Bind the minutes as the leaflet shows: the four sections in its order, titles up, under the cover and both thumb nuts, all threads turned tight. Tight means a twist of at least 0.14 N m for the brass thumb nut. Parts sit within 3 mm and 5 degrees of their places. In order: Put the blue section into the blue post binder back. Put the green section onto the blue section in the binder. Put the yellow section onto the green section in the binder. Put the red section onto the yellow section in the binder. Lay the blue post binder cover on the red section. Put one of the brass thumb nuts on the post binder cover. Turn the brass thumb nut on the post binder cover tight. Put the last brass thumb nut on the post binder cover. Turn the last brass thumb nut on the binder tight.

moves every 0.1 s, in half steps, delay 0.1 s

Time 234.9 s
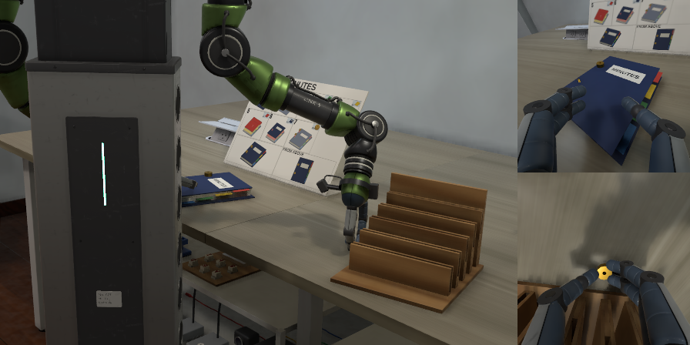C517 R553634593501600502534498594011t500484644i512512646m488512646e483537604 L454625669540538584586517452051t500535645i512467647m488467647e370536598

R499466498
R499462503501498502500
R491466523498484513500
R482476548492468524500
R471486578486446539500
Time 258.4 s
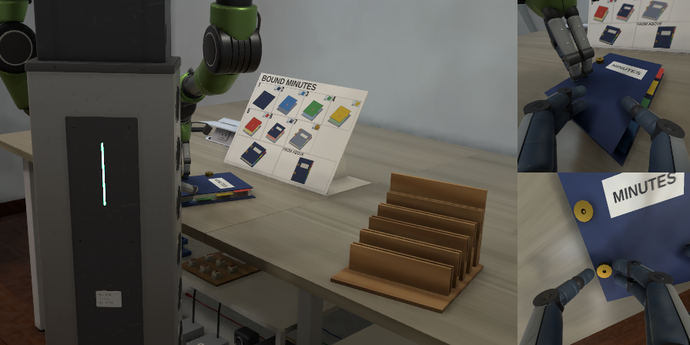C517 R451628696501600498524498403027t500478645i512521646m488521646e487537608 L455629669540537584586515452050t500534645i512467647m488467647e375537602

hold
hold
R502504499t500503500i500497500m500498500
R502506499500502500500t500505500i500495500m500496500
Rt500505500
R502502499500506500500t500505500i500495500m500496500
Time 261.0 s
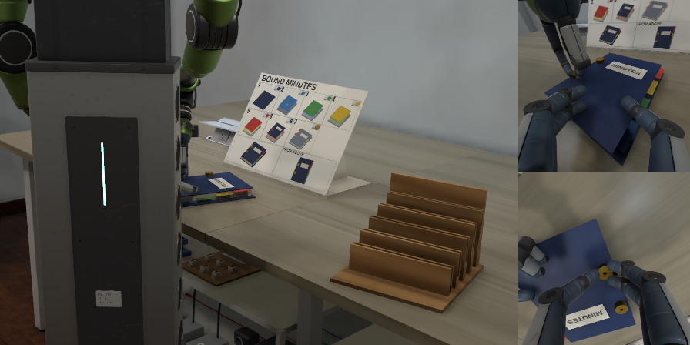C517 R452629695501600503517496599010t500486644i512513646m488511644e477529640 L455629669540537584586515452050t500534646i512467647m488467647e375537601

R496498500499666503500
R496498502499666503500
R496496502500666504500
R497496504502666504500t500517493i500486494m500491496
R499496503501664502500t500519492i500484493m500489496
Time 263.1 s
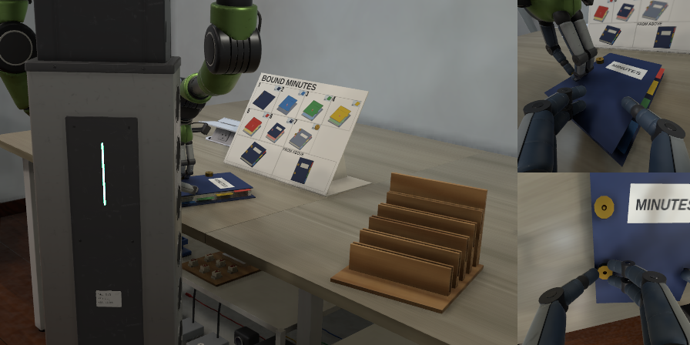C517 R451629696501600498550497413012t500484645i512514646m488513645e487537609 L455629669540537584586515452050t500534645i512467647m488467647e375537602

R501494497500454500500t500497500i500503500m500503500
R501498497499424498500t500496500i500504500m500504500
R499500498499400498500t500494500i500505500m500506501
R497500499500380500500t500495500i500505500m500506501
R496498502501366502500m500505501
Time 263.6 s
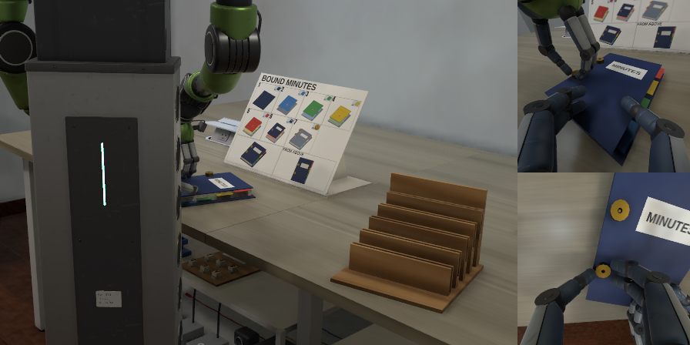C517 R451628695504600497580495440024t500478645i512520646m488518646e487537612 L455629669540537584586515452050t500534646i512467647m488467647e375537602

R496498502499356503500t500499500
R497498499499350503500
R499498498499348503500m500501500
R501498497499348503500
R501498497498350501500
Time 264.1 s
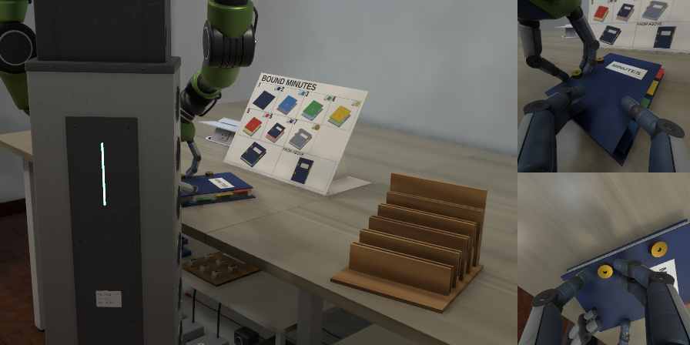C517 R451628695503600503590496542029t500476645i512522646m488522646e484534626 L455629669540537584586515452050t500534646i512467647m488467647e375537602

R501498497497350499500
R503498496499350498500
R503498496499348498500
R503498496499348498500
R504498498498348496500
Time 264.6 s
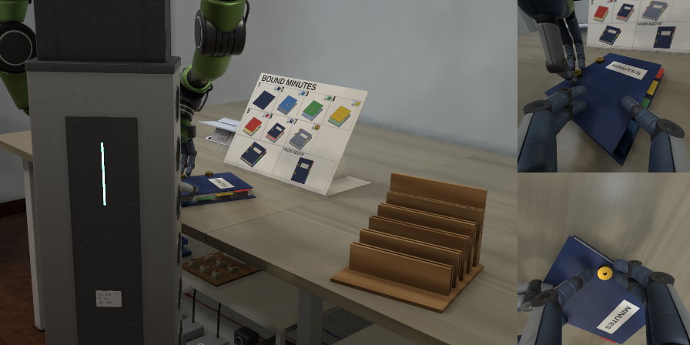C517 R451628695500600505521495598029t500476645i512522646m488522646e478530639 L455629669540537584586515452050t500534646i512467647m488467647e375537602

R504498498498348496500
R504498498498350496500
R504498498499350498500
R503498501501350497500
R503498501501348497500
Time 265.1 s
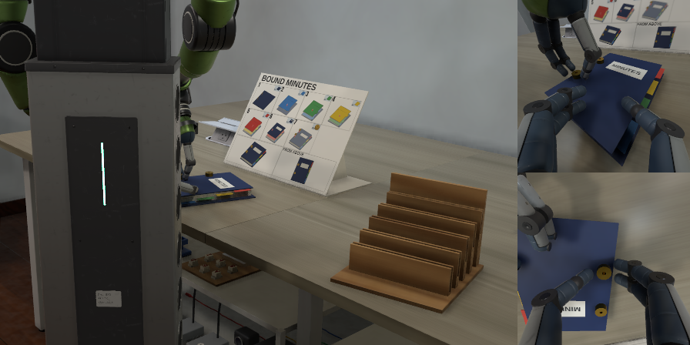C517 R451628695496600503428495569029t500476645i512522646m488522646e473529637 L455629669540537584586515452050t500534646i512467647m488467647e375537602

R502498499501348497500 Lt500503500
R502498499501348497500
R502498499502350499500
R503500501502362499500
R502502499502386499500
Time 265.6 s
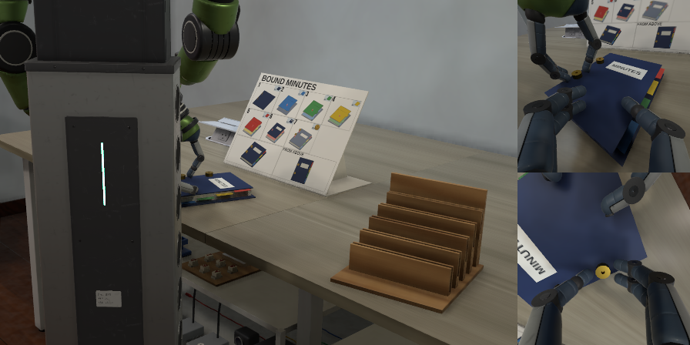C517 R451628696496600498406495466029t500476645i512522646m488522646e477534624 L455629669540537584586515452050t500534645i512467647m488467647e375537602

R502506499503418501500
R500510500501450502500
R500512500
R499510498501490502500
R501508497 Lt500503501
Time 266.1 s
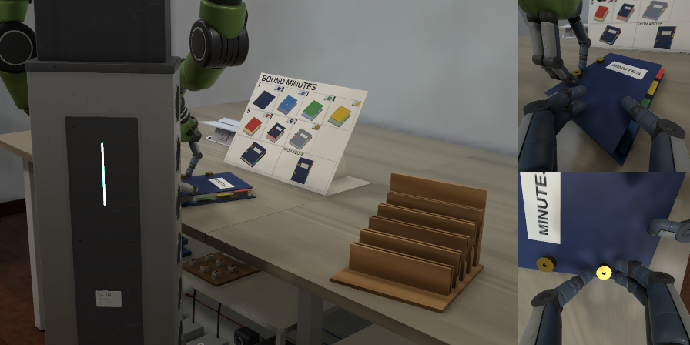C517 R452629696497600497425496434028t500477645i512522646m488522646e480535619 L455629669540537584586515452050t500534645i512467647m488467647e375537602

Rt500499501
hold
Rt500498501
hold
Rt500506501i500492500m500492500
R500506500t500510501i500489500m500489500
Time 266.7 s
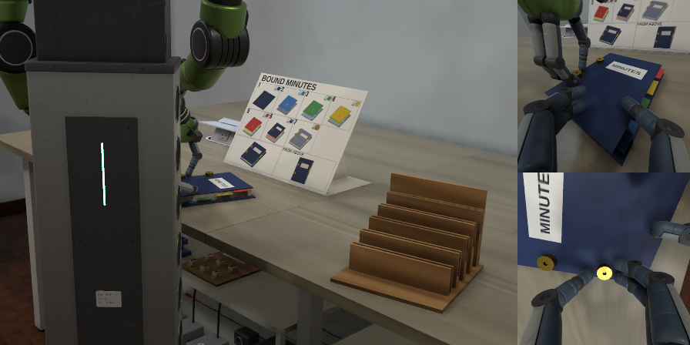C517 R452629696497600498426497433023t500479645i512519647m488519647e480535619 L455629669540536584586515452050t500534646i512467647m488467647e375537602

R503506501t500503500i500499500m500499500
Rt500509497i500494498m500494498
Rt500518491i500486494m500486494
Rt500528485i500476490m500477490
Rt500527485i500476489m500478490
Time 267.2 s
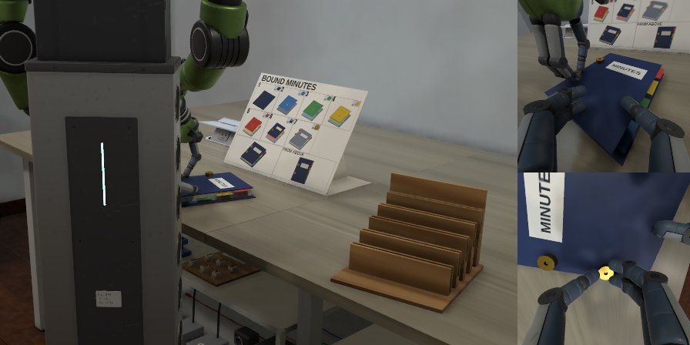C517 R452630696497600497426496433010t500487643i512514646m488513645e480535619 L455629669540537584586515452050t500534646i512467647m488467647e375537602

Rm500478490
R499502498498510501500
R499502498498524501500
R501502497498546501500 Lt500503500
R500502496500570500500
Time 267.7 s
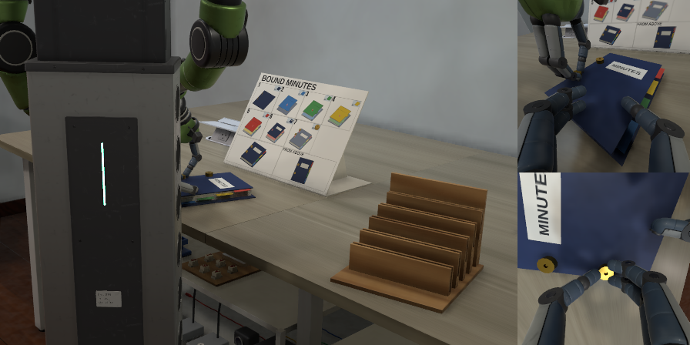C517 R452630696496600497417495444009t500487643i512514645m488512645e479535621 L455629669540537584586515452050t500534645i512467647m488467647e375537602

R500502496500596500500
R500502496500616500500
R500502496500632500500
R498502496498640501500
R498502496497644499500
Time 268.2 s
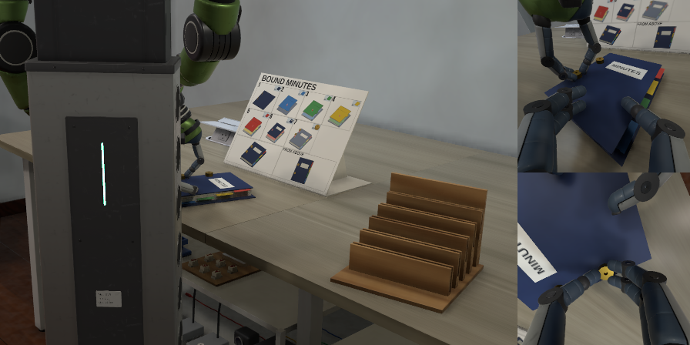C517 R452630696494600502402494520009t500487643i512514645m488512645e475532630 L455629669540537584586515452050t500534645i512467647m488467647e375537602

R498502496497644499500
R496502497497644499500
R496502497498644501500
R496502500498644501500
R496502500498644501500
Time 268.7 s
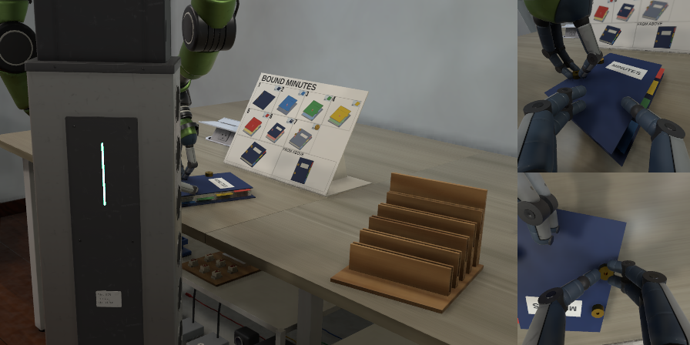C517 R452630695498600505460494591009t500487643i512513645m488512645e474529640 L455629669540537584586515452050t500534645i512467647m488467647e375537602

R496502502498644501500
R496502502498644501500 Lt500504501
R497502504498644501500
R497502504499646503500
R498502505499646503500
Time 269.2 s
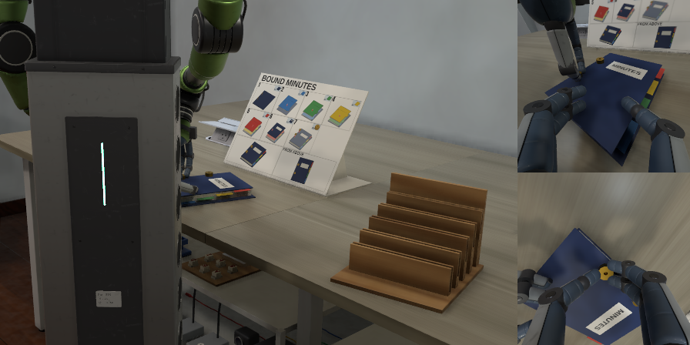C517 R451630695503600504552495586009t500487643i512513645m488512645e479531637 L455629669540536584586515452050t500534646i512467647m488467647e375537602

R498502505501646502500 Lt500503501
R500502504501644502500
R500502504501644502500
R503502505501644502500 L496510497
R503502505501646502500
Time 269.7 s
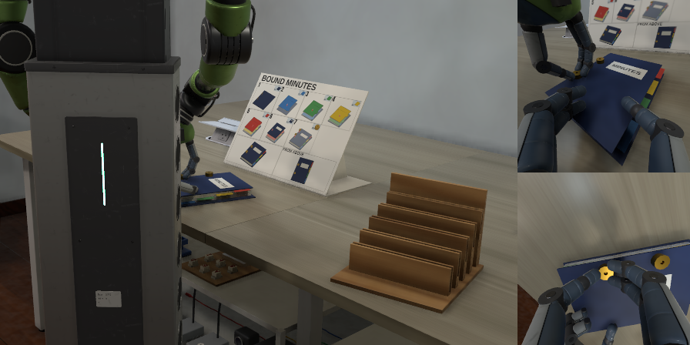C517 R451630696506600500600494507009t500487643i512513645m488512645e484535623 L455629669540536584586515452050t500534646i512467647m488467647e375537602

R505502504501642502500 Lt500503500
R504502503501636502500
R504502503501624502500
R503502501502610504500
R502502499504588503500
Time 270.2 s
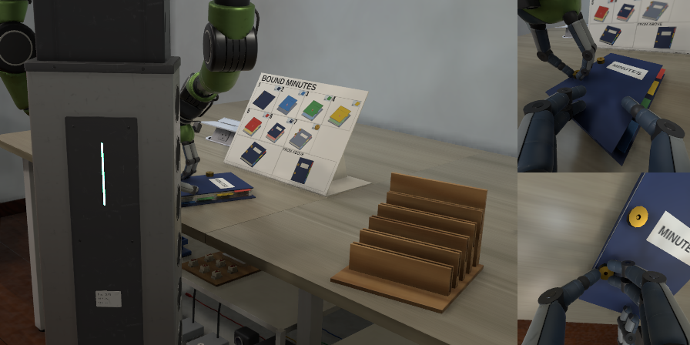C517 R451630696504600496571494430009t500487643i512513645m488512645e486537613 L455629669540536584586515452050t500534646i512467647m488467647e375537602

R502502499503564501500
R502502499501540502500
R501502497500522500500
Lt500503500
Rt500525487i500477489m500478489
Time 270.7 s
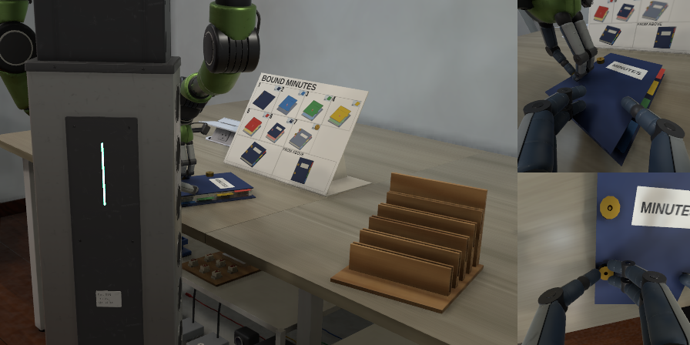C517 R451630696502600496553495416009t500487643i512513645m488512645e487537611 L455629669540536584586515452050t500534645i512467647m488467647e375537602

hold
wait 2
R501494497501500502500t500513494i500488495m500489495
R501488497504496503500t500500499i500499500m500499500
R501488497504476503500t500499500i500501500m500501500 Lt500503501
R501490497504450503500t500499500i500503500m500503500
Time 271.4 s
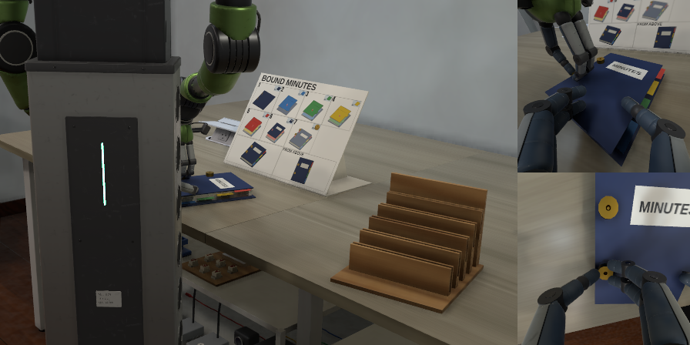C517 R451629696502600497554496416012t500485643i512514646m488513646e487537609 L455629669540536584586515452050t500534645i512467647m488467647e375537602

R499492498501418502500t500498500i500504500m500504500
R499498498500394500500t500495500i500505500m500508500
R497498499500374500500t500493501i500505500
R497498499500356500500t500493502m500505501
R496498502501344502500t500497502i500503501
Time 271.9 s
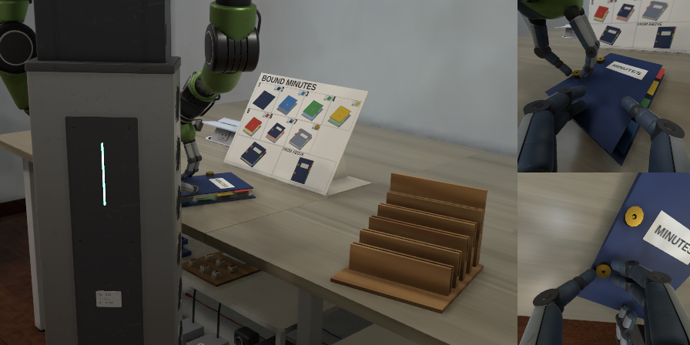C517 R452628696504600498592496462025t500479644i512520646m488520646e486536615 L455629669540536584586515452050t500534646i512467647m488467647e375537602

R497498499499338503500t500499501
R499498498499336503500m500501500
R501498497498336501500
R501498497498336501500
R501498497497334499500
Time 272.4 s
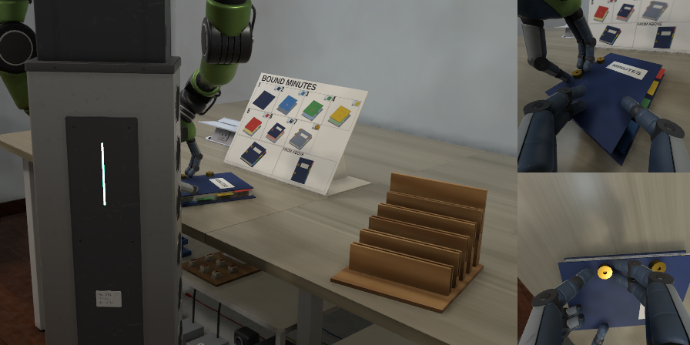C517 R451628696503600504577495564029t500476646i512522647m488522647e482533632 L455629669540536584586515452050t500534646i512467647m488467647e375537602

R503496496496334497500
R504496498498334496500
R504496498498336496500
R504498498498336496500
R504498498498334496500
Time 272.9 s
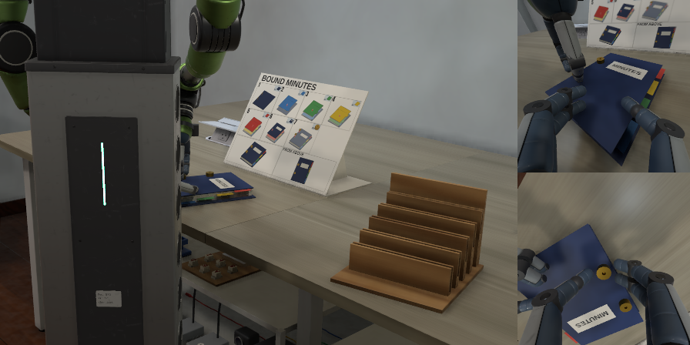C517 R452628696497600504466495594029t500476646i512522647m488523647e475529640 L455629669540536584586515452050t500534646i512467647m488467647e375537602

R504498500501334497500
R503498501501334497500
R503500501501334497500
R503498501503334496500
R503498501503334496500
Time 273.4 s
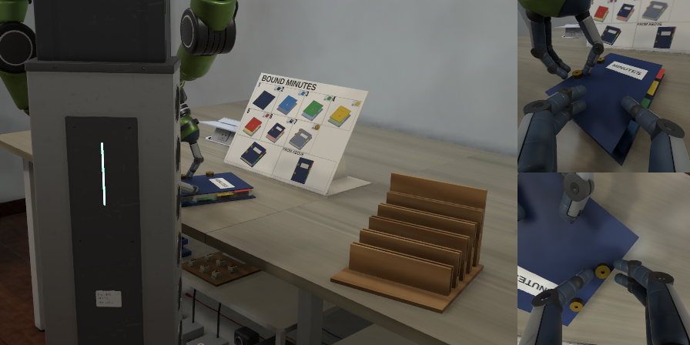C517 R452628696495600500402495521029t500476646i512522647m488523647e474532631 L455629669540536584586515452050t500534646i512467647m488467647e375537602

R502500499504350498500
R503502501502378499500
R500506500503414501500
R500510500503448501500
R500512500
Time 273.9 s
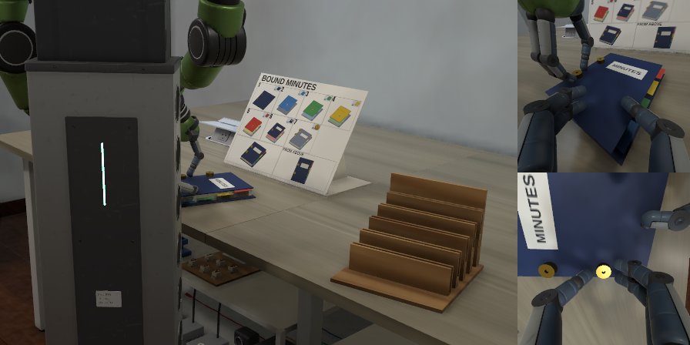C517 R452629696497600497421495439029t500476645i512522647m488523647e480535620 L455629669540536584586515452050t500534646i512467647m488467647e375537602

R500510500501488502500
R499508498 Lt500503500
hold
Rt500498501
hold
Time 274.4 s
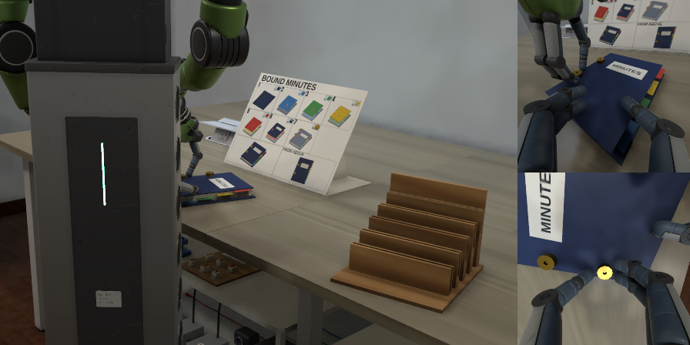C517 R452629696497600497426496433028t500477645i512522647m488523647e480535619 L455629669540536584586515452050t500534645i512467647m488467647e375537602

hold
R500506500t500506501i500491500m500492500
R502506499t500503500i500497499m500498499
Rt500512496i500489496m500490497
Rt500524489i500481492m500481493
Rt500530484i500476489m500476490 Lt500503501
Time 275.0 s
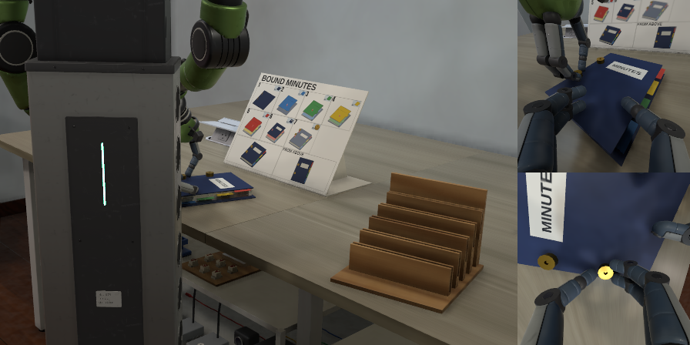C517 R452630696497600497426496433010t500486642i512513645m488513645e480535619 L455629669540536584586515452050t500534645i512467647m488467647e375537602

hold
hold
R499500498500504500500t500525487i500479491
R499500498500516500500
R499500498500534500500
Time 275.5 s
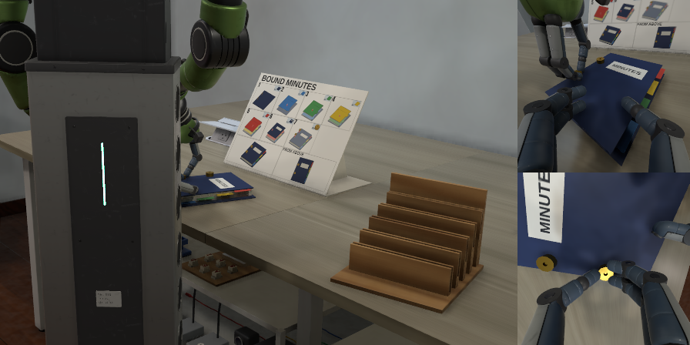C517 R452630696496600497423495436009t500487642i512513645m488513644e480535620 L455629669540536584586515452050t500534646i512467647m488467647e375537602

R499500498500558500500
R501500497501582502500
R500500496500606500500
R500500496500624500500
R498500496498636501500
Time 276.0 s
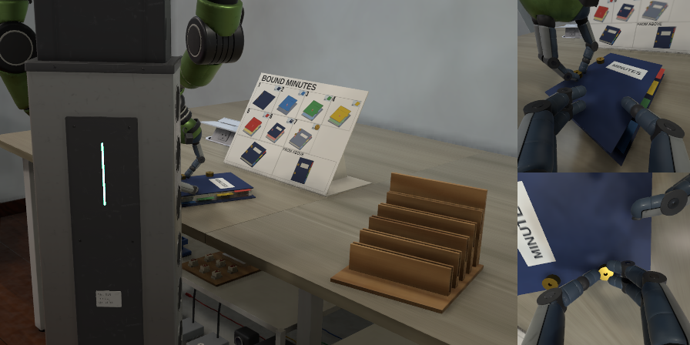C517 R453630696494600500400495492009t500487642i512513645m488513644e476533627 L455629669540536584586515452050t500534646i512467647m488467647e375537602

R498500496498640501500
R498500496497642499500
R496500497497642499500
R497500499497640499500 Lt500504501
R497500499498634501500
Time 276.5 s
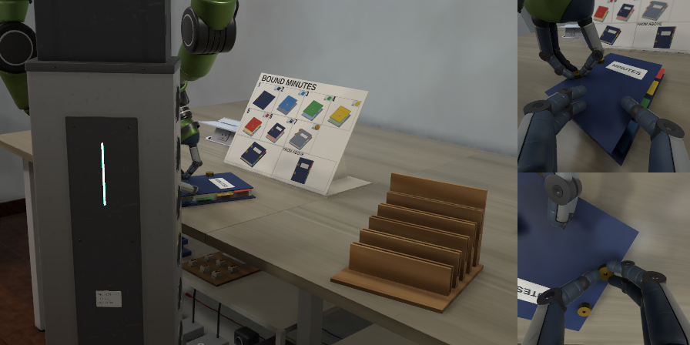C517 R452630695496600504435494576009t500487642i512513645m488513644e473529638 L455629669540536584586515452050t500534646i512467647m488467647e375537602

R497500499498622501500 Lt500504500
R498500501498606501500
R498500501498584501500
R498500501498562501500
R498500501500538500500
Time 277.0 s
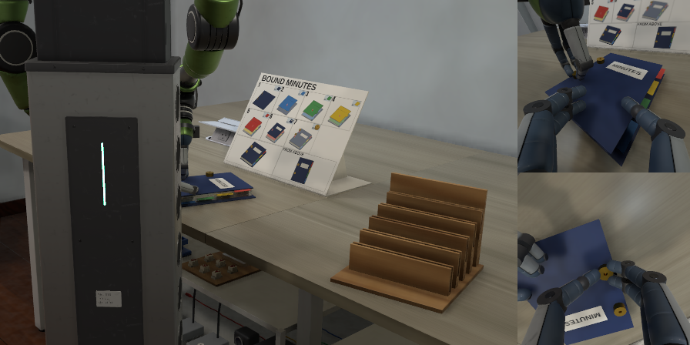C517 R452630695499600505491495599009t500487642i512513645m488513644e476529641 L455629669540536584586515452050t500534645i512467647m488467647e375537602

Lt500504501
hold
R501500502
hold
hold
R501500502500516500500
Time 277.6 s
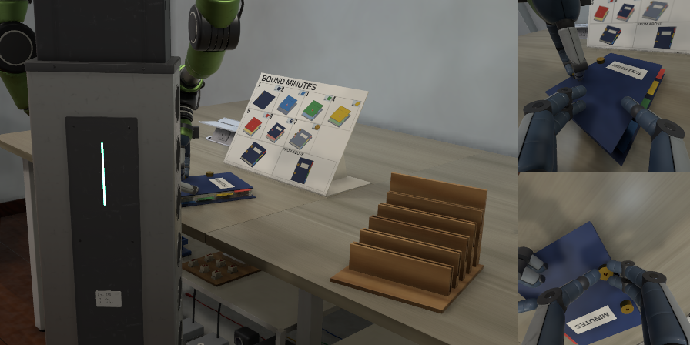C517 R452630695500600505497495600009t500487642i512513645m488513644e476529640 L455629669540536584586515452050t500534646i512467647m488467647e375537602

R501500502500534500500t500524487i500479489
R499500503500560500500
R499500503500580500500
R499500503500596500500
R499500503501604502500
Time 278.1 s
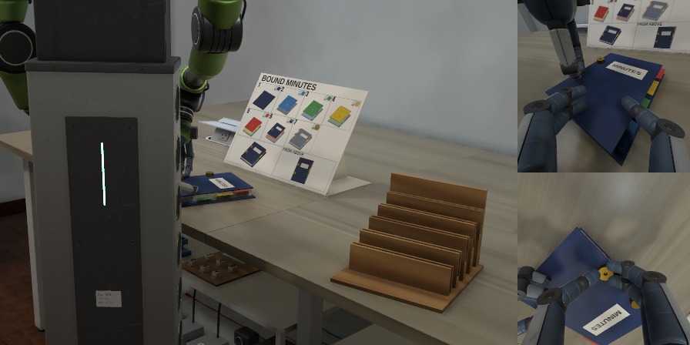C517 R452630695502600504534495594009t500487642i512512645m488512644e479530638 L455629669540536584586515452050t500534646i512467647m488467647e375537602

R499500503501610502500
R501500502501610502500
R501500502500604500500 Lt500503501
R501500502500594500500
R501500502500572500500
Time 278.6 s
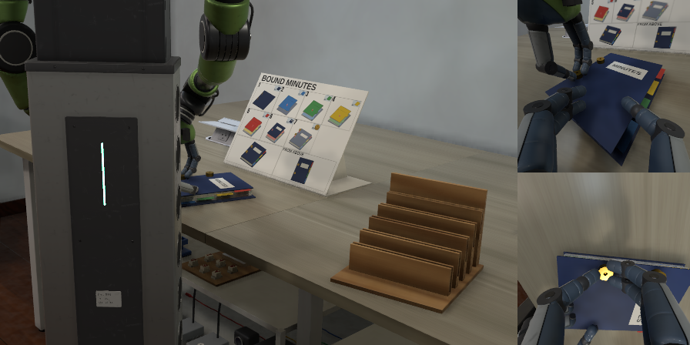C517 R451630696504600502586495550009t500487642i512512645m488512644e483533629 L455629669540536584586515452050t500534646i512467647m488467647e375537602

R501500502501552502500
hold
hold
Lt500504500
R502500499
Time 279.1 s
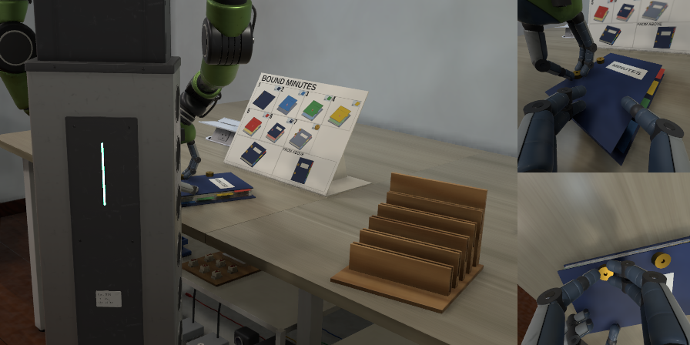C517 R451630696504600501596496529009t500487642i512512645m488513644e484534625 L455629669540536584586515452050t500534645i512467647m488467647e375537602

hold
hold
R502500499500516500500
R503500501500534500500
R503500501500560500500
R503500501500582500500
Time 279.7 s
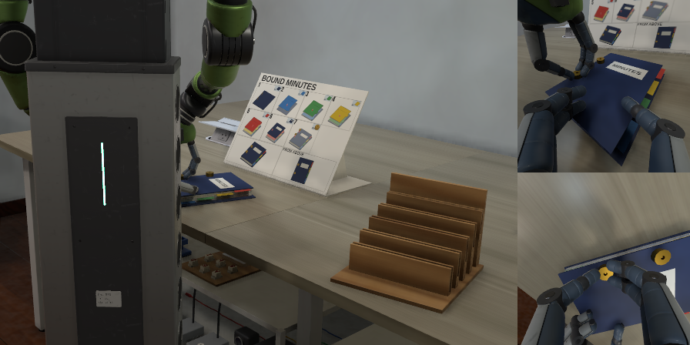C517 R451630696504600501599496516009t500487642i512512645m488512644e485535623 L455629669540536584586515452050t500534645i512467647m488467647e375537602

R503500501500596500500
R503500501500604500500
R503500501500608500500
R503500501500610500500
R503500501500604500500 Lt500503500
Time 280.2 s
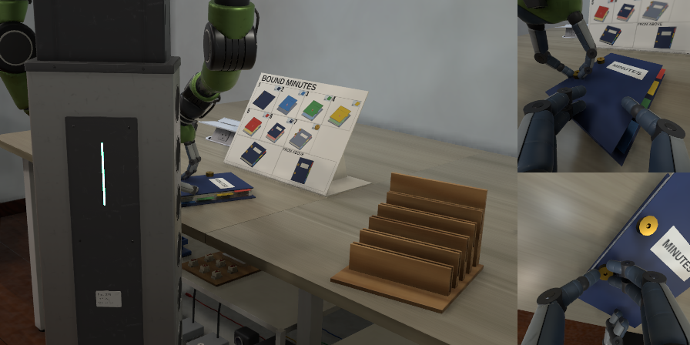C517 R451630696504600497587495450009t500487642i512512645m488512644e486536614 L455629669540536584586515452050t500535645i512467647m488467647e375537602

R502500499503592501500t500523488
R502500499503572501500
R502500499503550501500
Lt500502501
R501500497500514500500
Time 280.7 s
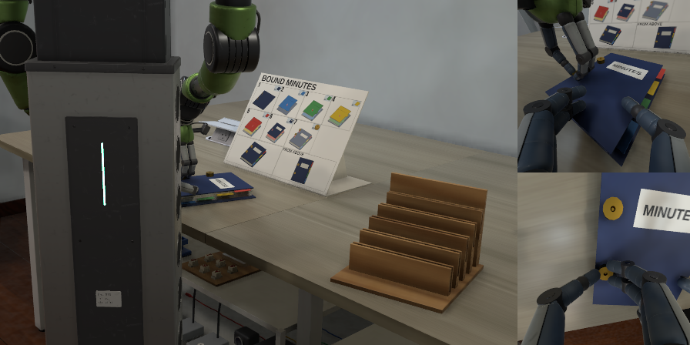C517 R452630696502600496554496416009t500487642i512512645m488513644e487537610 L455629669540536584586515452050t500534645i512467647m488467647e375537602

hold
hold
hold
hold
R501494497503500501500t500518492i500484492m500485493 Lt500503501
R501488497504496503500t500506498i500494498m500495498
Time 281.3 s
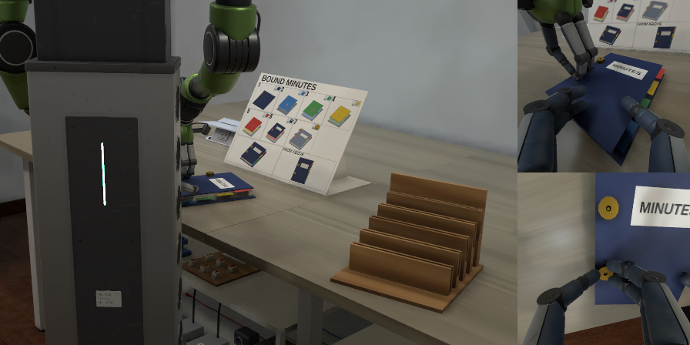C517 R452630696502600496553496415009t500486642i512512645m488513644e487537610 L455629669540536584586515452050t500534646i512467647m488467647e375537602

R501488497504476503500t500499500i500501500m500501500
R501488497503450501500t500499499i500502500m500502500
R499492498502418499500t500498499i500503500m500504500
R499496498500394500500i500503500
R497498499500374500500
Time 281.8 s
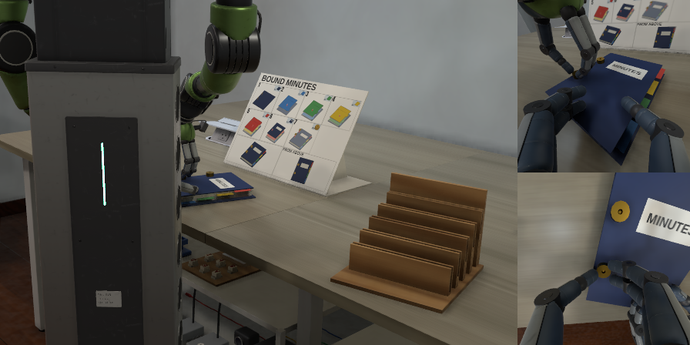C517 R452628695504600498584496446017t500483642i512516645m488516645e487537611 L455629669540536584586515452050t500534646i512467647m488467647e375537602

R498498501501356502500t500499500
R496498502501344502500 Lt500503500
R498498501499338503500t500499502i500503501m500503501
R497498499499336503500t500497502i500504501m500504501
R501496497498336501500t500496502i500505501m500504501
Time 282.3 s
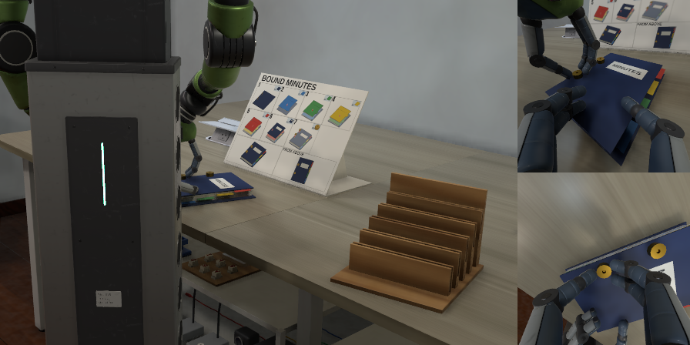C517 R452628696503600503589496546022t500480644i512519646m488519645e484534625 L455629669540536584586515452050t500534645i512467647m488467647e375537602

R501498497498336501500t500496501m500503501
R503498496497336499500t500497501m500502501
R504498498496334497500m500502501
R504496498498334496500
R504496498498334496500
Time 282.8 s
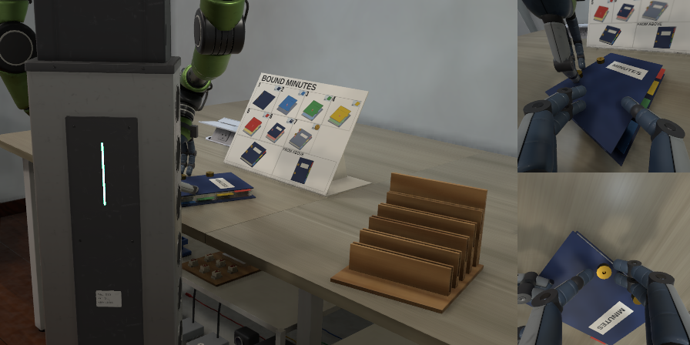C517 R452628696499600505509495599028t500477645i512522646m488522647e478529639 L455629669540536584586515452050t500534645i512467647m488467647e375537602

R504498498499336498500
R504498498501336497500
R503498501501334497500
R503498501501334497500
R503498501503334496500
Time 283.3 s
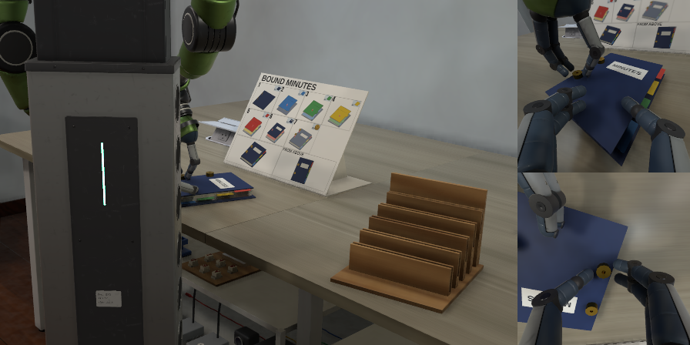C517 R452628696495600501410495542028t500477645i512522646m488522647e473530636 L455629669540536584586515452050t500534645i512467647m488467647e375537602

R503498501503334496500
R503498501503334496500
R501500502504350498500
R501502502502378499500
R500506500503414501500
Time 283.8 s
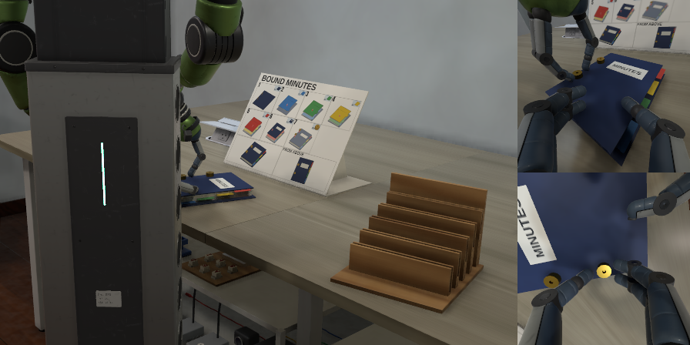C517 R452628696496600497412495453028t500477645i512522646m488522647e478535622 L455629669540536584586515452050t500534645i512467647m488467647e375537602

R500510500503448501500
R500510500503474501500
R500508500
R499508498501496502500t500499501
Rt500498501
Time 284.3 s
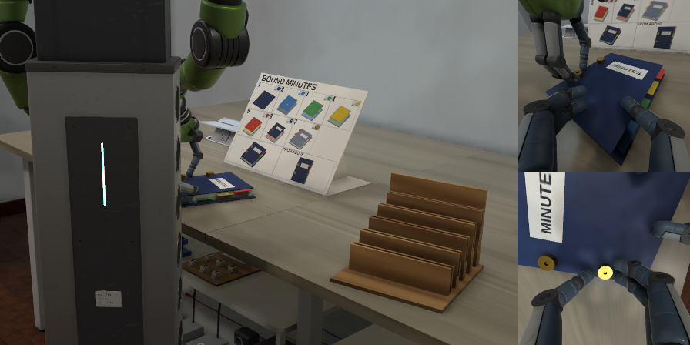C517 R452629696497600497426496433027t500478645i512522646m488522647e480535619 L455629669540536584586515452050t500534645i512467647m488467647e375537602

hold
hold
R499506498t500506501i500493501m500491500
Rt500503500i500499500m500498499 Lt500503501
R502506499t500512496i500491497m500490497
R501506497t500524489i500482493m500481493
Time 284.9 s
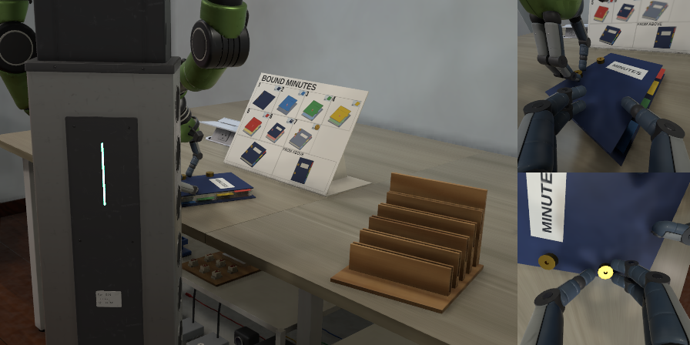C517 R452629696497600498426496433019t500482644i512518646m488517646e480535619 L455629669540536584586515452050t500534646i512467647m488467647e375537602

Rt500530484i500476490m500476490
Rm500478490
hold
R499500498498502501500t500525487m500479490
R499500498498516501500
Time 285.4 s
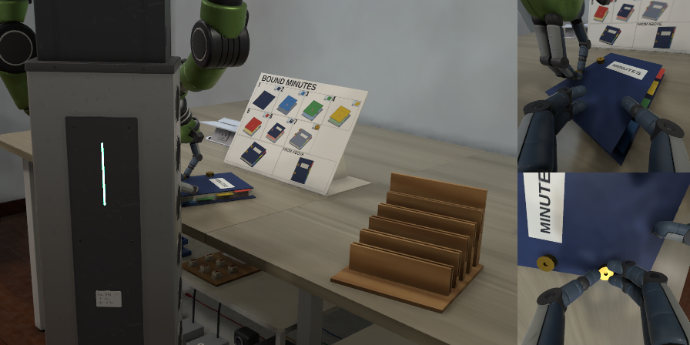C517 R453630696496600497425495434009t500487642i512513645m488513645e480535619 L455629669540536584586515452050t500534646i512467647m488467647e375537602

R499500498500534500500i500480491
R501502497500558500500
R500502496500580500500
R500500496500596500500 Lt500504500
R500500496500604500500
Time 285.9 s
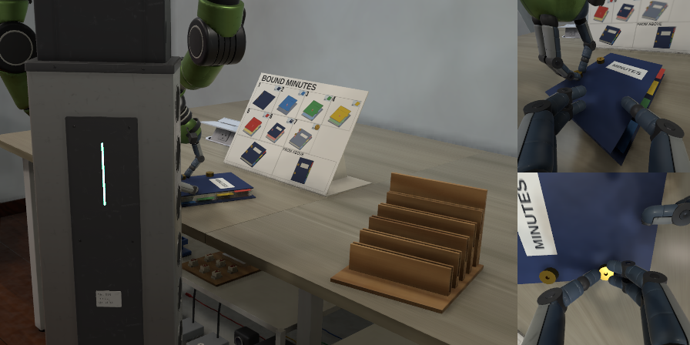C517 R453630696495600499406495466009t500487642i512513644m488513645e477534624 L455629669540536584586515452050t500534646i512467647m488467647e375537602

R498500496500608500500
R498500496498610501500
R499500498497604499500
R499500498497594499500
R499500498499572498500
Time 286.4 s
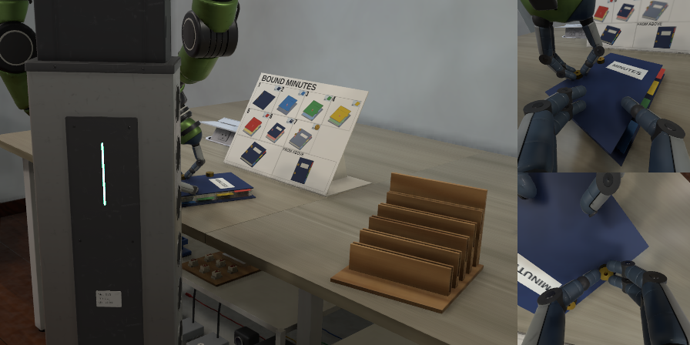C517 R453630696495600502406495534009t500487642i512513644m488513645e474531634 L455629669540536584586515452050t500534645i512467647m488467647e375537602

R499500498500552500500
R500500500500530500500
hold
hold
hold
